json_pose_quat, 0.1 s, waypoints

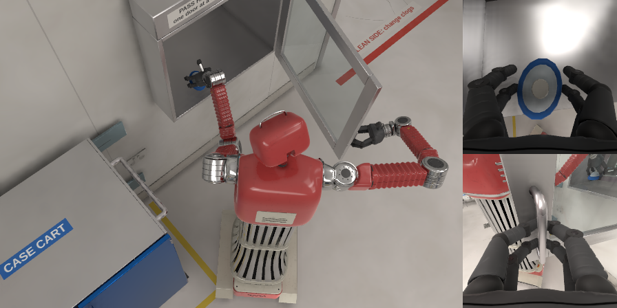R 315 -345 1052, -21 95 -25, 98 22 0, 0, tips 18 -9 146, 18 5 146, -18 8 145, -18 -6 146. L 611 387 1046, 53 44 -73, 59 -80 -6, 74, tips 18 45 147, 18 -45 146, -18 -45 147, -18 45 147. Camera -668 158 2797, 45 2 -89, 7 -100 1
{"right": {"position": [0.315, -0.345, 1.052], "rotation": [0.480, -0.495, -0.615, -0.383], "gripper": 0.000, "thumb": [0.018, -0.009, 0.146], "index": [0.018, 0.005, 0.146], "middle": [-0.018, 0.008, 0.145], "ring": [-0.018, -0.006, 0.146]}, "left": {"position": [0.611, 0.387, 1.046], "rotation": [0.143, -0.886, -0.279, -0.342], "gripper": 0.074, "thumb": [0.018, 0.045, 0.147], "index": [0.018, -0.045, 0.146], "middle": [-0.018, -0.045, 0.147], "ring": [-0.018, 0.045, 0.147]}}

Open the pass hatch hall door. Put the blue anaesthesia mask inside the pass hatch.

{"right": {"position": [0.314, -0.345, 1.052], "rotation": [0.481, -0.493, -0.617, -0.381], "thumb": [0.018, -0.007, 0.144], "index": [0.018, 0.002, 0.145], "middle": [-0.018, 0.005, 0.144], "ring": [-0.018, -0.004, 0.145]}, "left": {"position": [0.665, 0.388, 1.009], "rotation": [0.076, -0.925, -0.215, -0.303], "gripper": 0.075, "index": [0.018, -0.045, 0.147], "middle": [-0.018, -0.039, 0.146], "ring": [-0.018, 0.039, 0.146]}}
